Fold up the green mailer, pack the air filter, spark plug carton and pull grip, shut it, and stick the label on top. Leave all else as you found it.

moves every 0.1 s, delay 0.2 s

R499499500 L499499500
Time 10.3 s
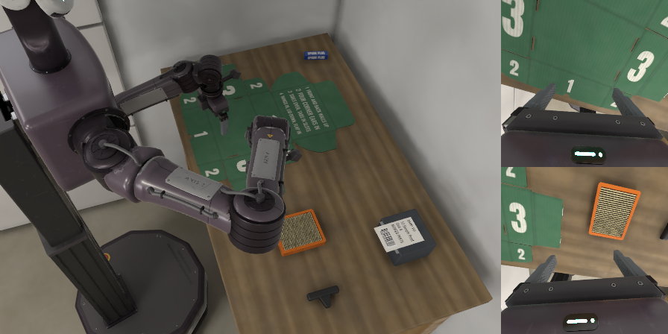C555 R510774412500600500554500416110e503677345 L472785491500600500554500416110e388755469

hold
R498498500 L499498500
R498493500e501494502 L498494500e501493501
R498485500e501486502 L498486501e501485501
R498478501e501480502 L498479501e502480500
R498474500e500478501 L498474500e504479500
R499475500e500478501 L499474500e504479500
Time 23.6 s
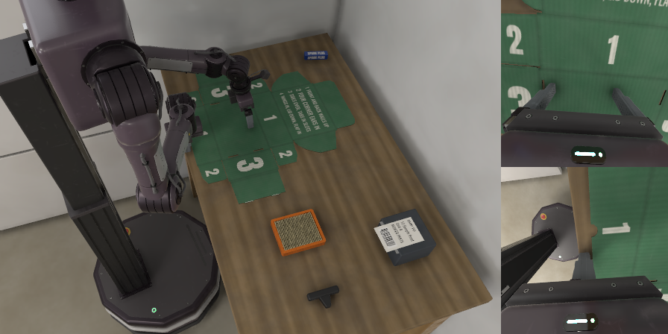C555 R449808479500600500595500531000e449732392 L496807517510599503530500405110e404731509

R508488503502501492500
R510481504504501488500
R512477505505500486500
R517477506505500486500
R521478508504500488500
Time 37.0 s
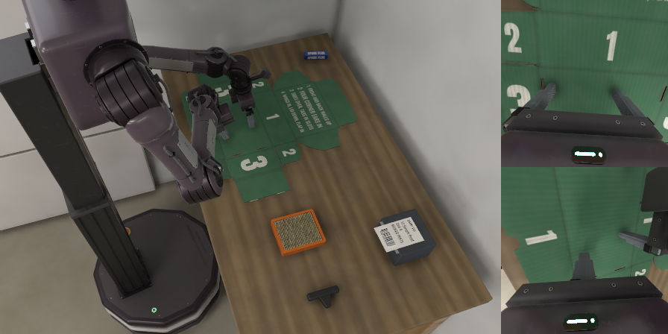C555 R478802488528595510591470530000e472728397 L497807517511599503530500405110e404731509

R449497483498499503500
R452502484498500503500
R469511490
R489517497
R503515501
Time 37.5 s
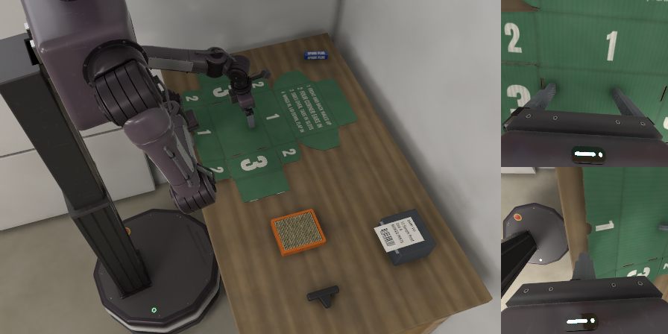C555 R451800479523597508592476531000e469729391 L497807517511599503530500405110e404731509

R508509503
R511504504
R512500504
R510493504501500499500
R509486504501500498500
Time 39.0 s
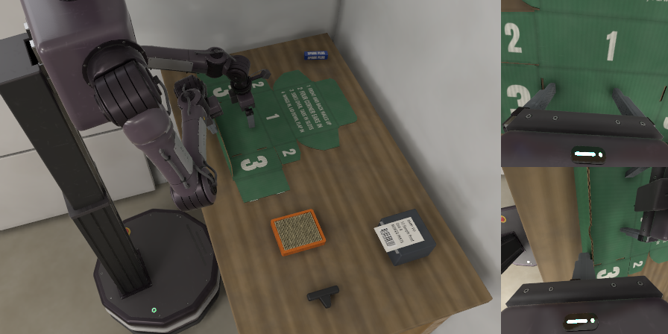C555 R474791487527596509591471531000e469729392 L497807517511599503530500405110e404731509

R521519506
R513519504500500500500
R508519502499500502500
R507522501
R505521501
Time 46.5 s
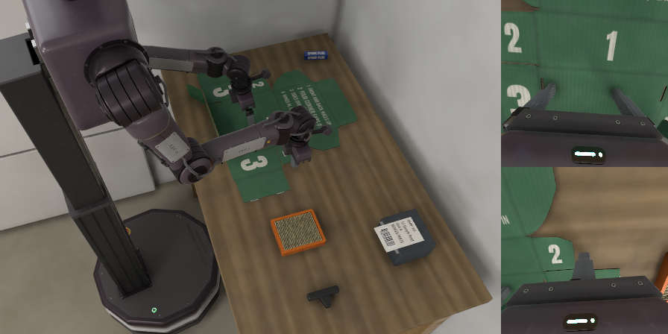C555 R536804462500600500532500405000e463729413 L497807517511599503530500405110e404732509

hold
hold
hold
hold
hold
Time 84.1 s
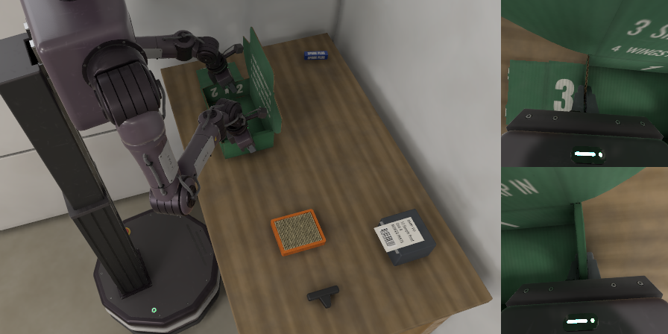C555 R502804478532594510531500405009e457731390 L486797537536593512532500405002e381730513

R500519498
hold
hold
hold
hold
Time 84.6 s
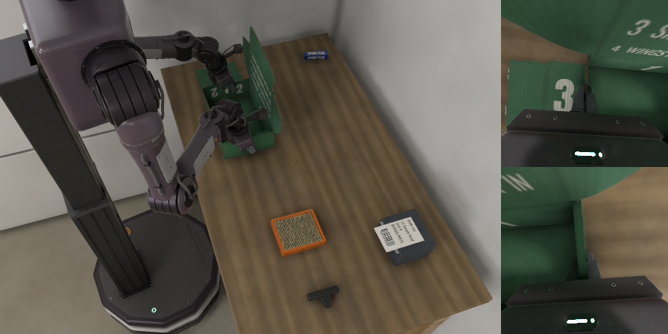C555 R502805478531595510531500405010e456731391 L486797537536593512533500405002e381730513

hold
R501520497500499498510
R501523497500499498509
hold
R502501501500500500500 L502501501500500500500
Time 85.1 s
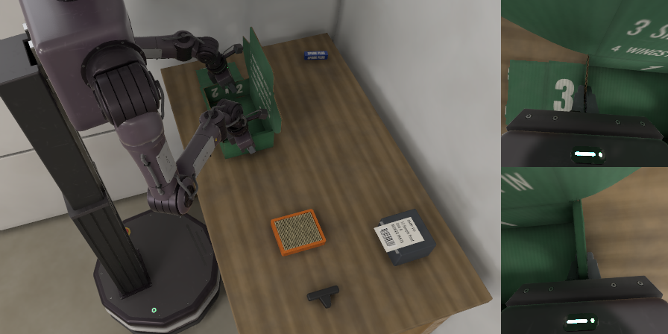C555 R502805478531595510531500405010e456732391 L486797537536593512533500405002e381730513

hold
R503501502501500497497
R501502499501500497497
R500502499501500498497
R500502498500500499497
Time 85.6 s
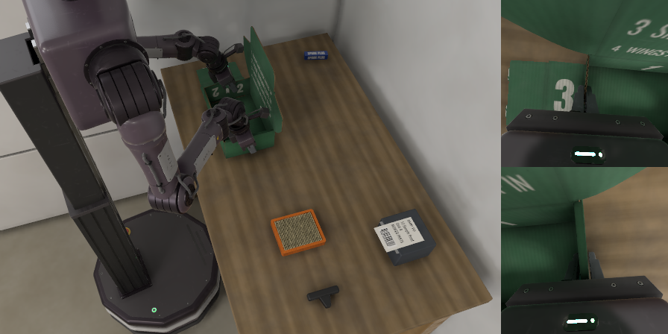C555 R502805479529595509531500405016e455732392 L487797537536593512532500405002e381731513

R500502498500500499496 L499501499
R500500498500500498505
R500494499
R499491499
hold
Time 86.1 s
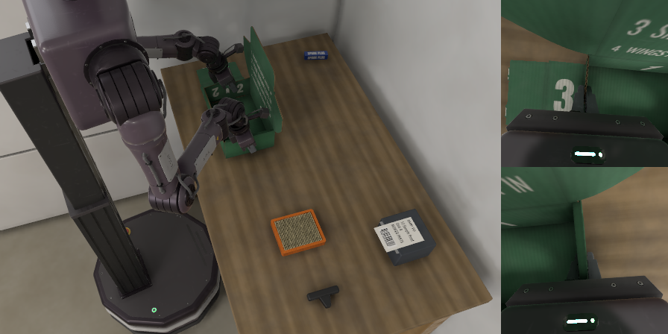C555 R503805478529595509531500405011e455732391 L487797537536593512533500405002e381730513

hold
R500499500
hold
hold
hold
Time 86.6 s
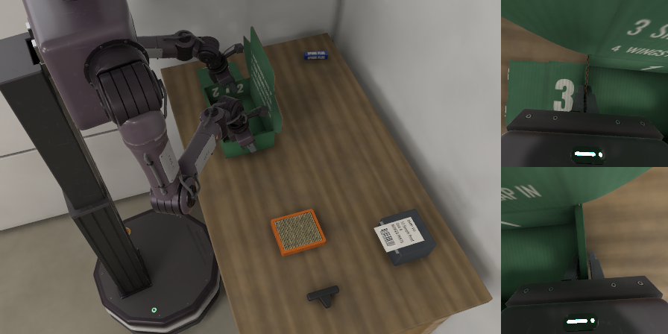C555 R503802478530595510531500405018e456731390 L487797537536592512532500405002e380730513

hold
hold
R499500498
hold
hold
hold
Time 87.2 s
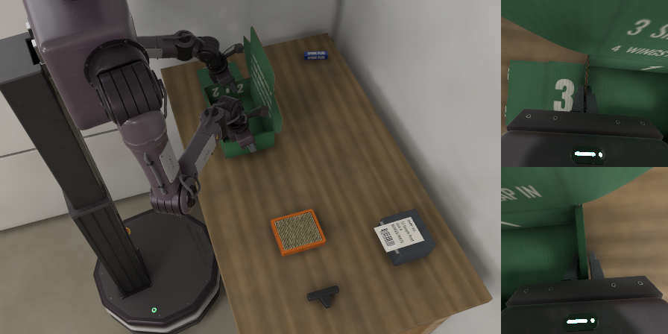C555 R503802478530595510531500405018e456731390 L487797537536592512532500405002e380730513

hold
R500503500
R500507500
R499508499
R499508499
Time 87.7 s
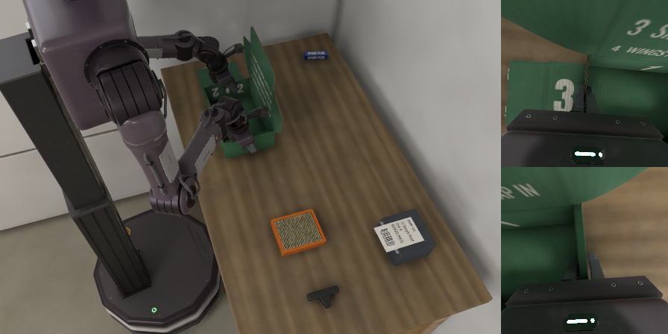C555 R503803478530595510531500405018e456731390 L487797537536592512532500405002e380730513

R499510499
R499512499500500500500
R499515498
R500518497
R500518497
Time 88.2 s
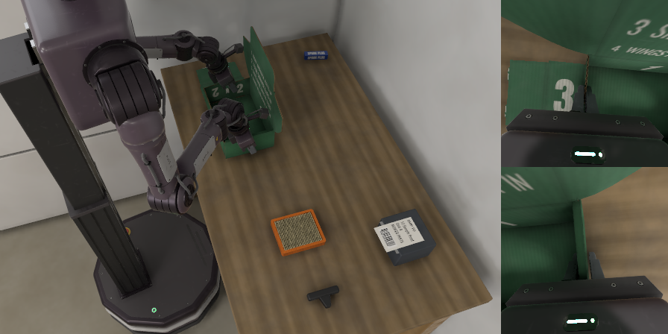C555 R502805479530595510532501405018e455732391 L487797537536592512533500406002e381730513

hold
hold
hold
hold
hold
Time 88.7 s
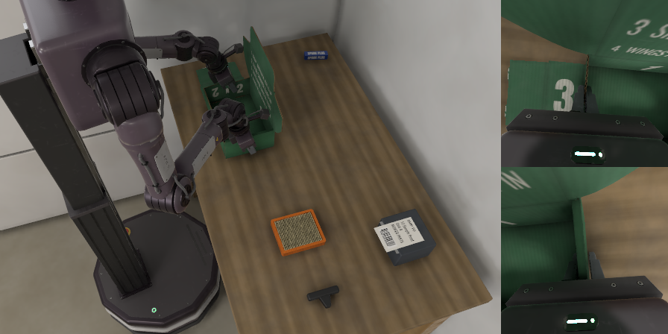C555 R502805479527596511532502405018e454732392 L487797537536592512533500406002e381730513

hold
hold
hold
hold
hold
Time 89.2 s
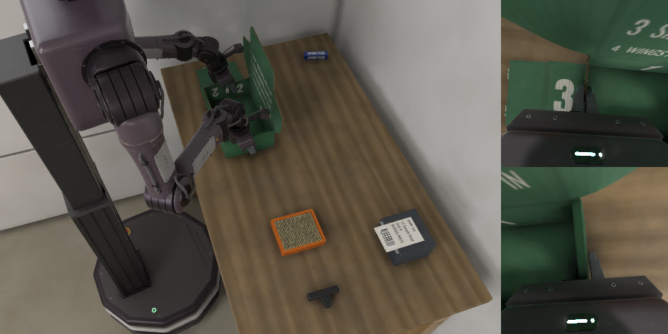C555 R502805479527596511532502405018e454732392 L487797537536592512533500406002e381730513

hold
hold
hold
hold
hold
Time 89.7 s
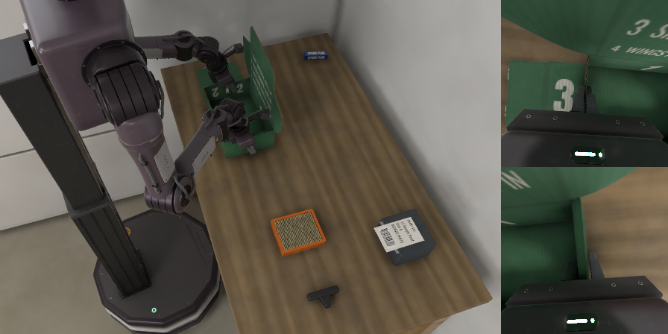C555 R502805479527596511532502405018e454732392 L487797537536592512533500406002e381730513

hold
hold
hold
hold
hold
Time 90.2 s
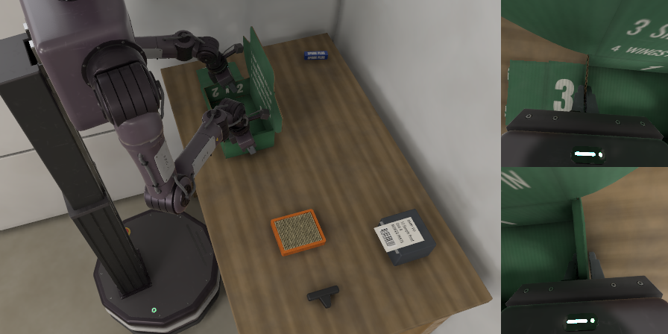C555 R502805479527596511532502405018e454732392 L487797537536592512533500406002e381730513

hold
hold
hold
hold
hold
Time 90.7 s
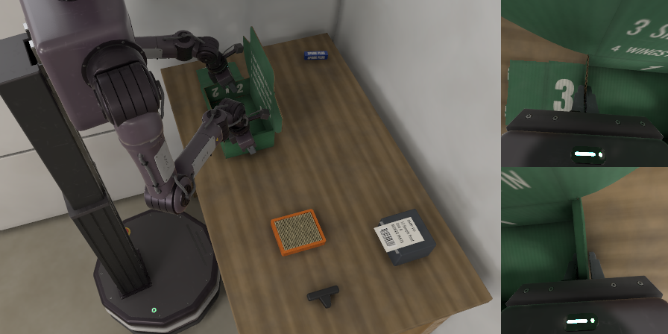C555 R502805479527596511532502405018e454732392 L487797537536592512533500406002e381730513

hold
hold
hold
hold
hold
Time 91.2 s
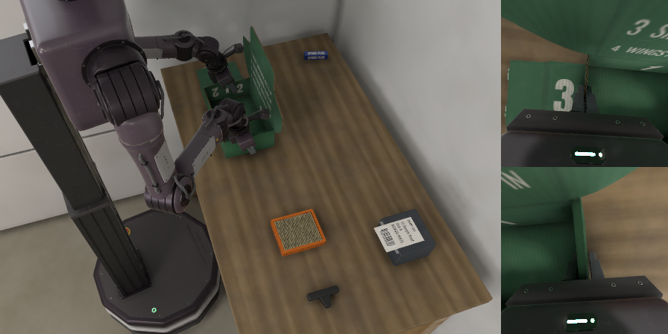C555 R502805479527596511532502405018e454732392 L487797537536592512533500406002e381730513

hold
hold
hold
hold
hold
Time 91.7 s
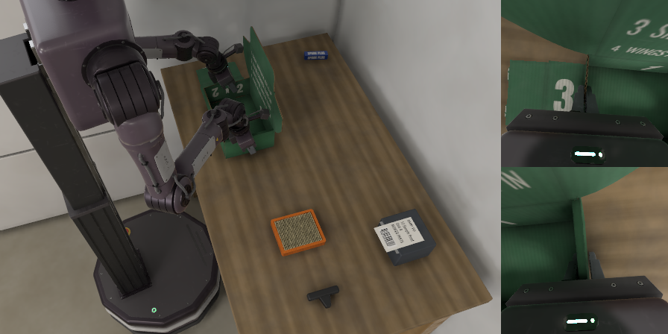C555 R502805479527596511532502405018e454732392 L487797537536592512533500406002e381730513

hold
hold
hold
hold
hold
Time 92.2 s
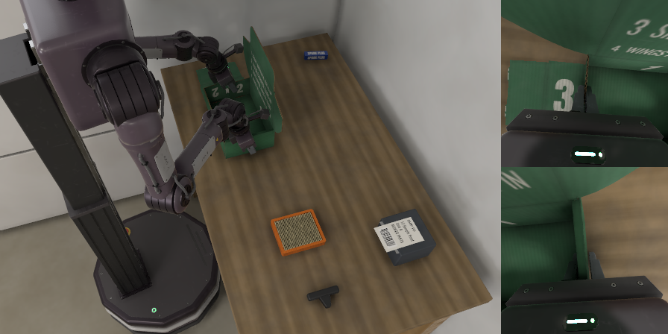C555 R502805479527596511532502405018e454732392 L487797537536592512533500406002e381730513

hold
R501514497 L500499499500500500524
R501512497 L500497499
R501511497
L499495499500500501520
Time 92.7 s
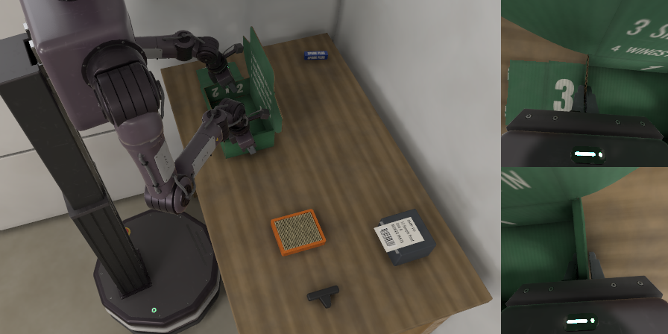C555 R502805479527596511532501405018e454732392 L487797537536592512533500406002e381730513

L495483498499501503500
L491469500498501505484
L488468509498500506500
L487476520498500506490
L487490533498500507500
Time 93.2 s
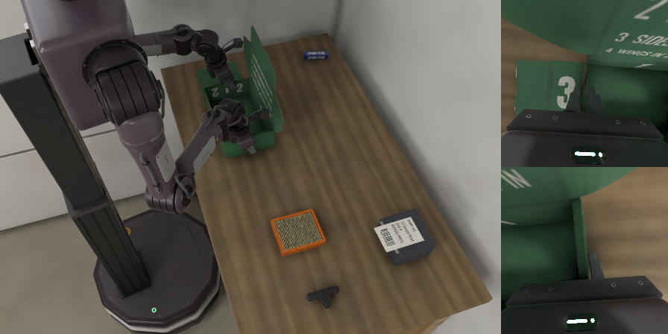C555 R502805479528595510532501405018e454732392 L484790537532594511532500405010e381731509

L487504542497500507500
L487514544497500507500
L487518544497500507500
L486519544498500507500
L486520543498500507500
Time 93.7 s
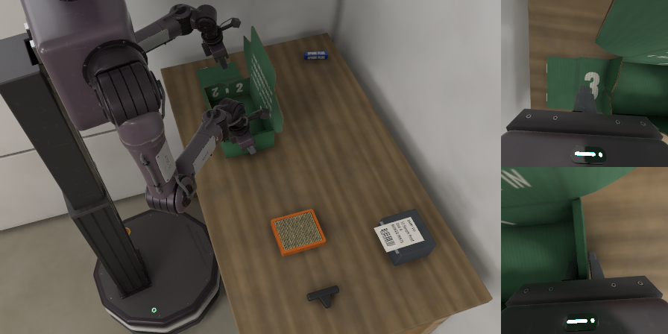C555 R502805479528595510532501405018e454732392 L477786555521598506532499405000e395733502

L488522539498500507500
L490524534498500508500
L492525525498500508500
L494524516499500507500
L497515507500500505500
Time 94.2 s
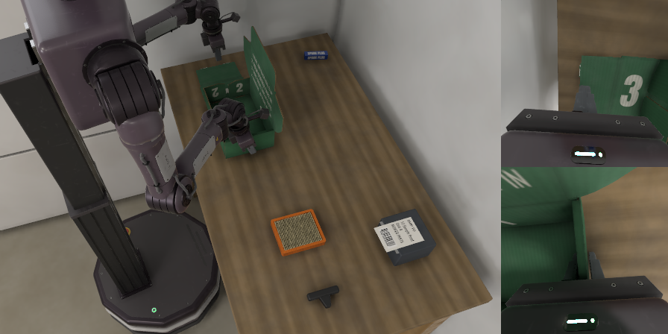C555 R502805479528595510532501405018e454732392 L470799577507600501532498405000e403730519

L499505502
L500500499
hold
hold
hold
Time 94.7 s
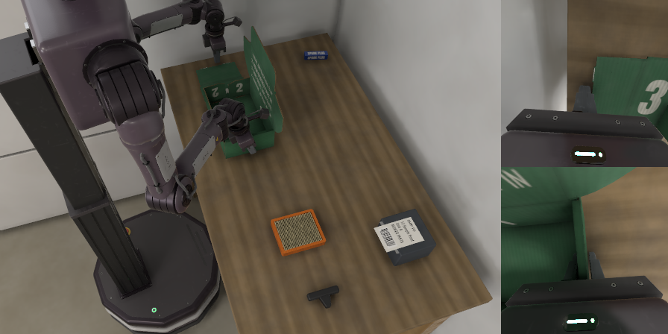C555 R502805479528595511532501405018e454732392 L468806581500600499532499405000e405727526

L501499498
hold
hold
L500500499
hold
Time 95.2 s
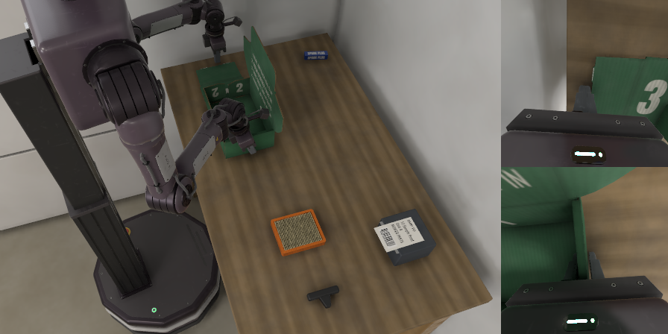C555 R502805479528595510532501405018e454732392 L468805581500600500532500405000e405727526

hold
hold
hold
hold
hold
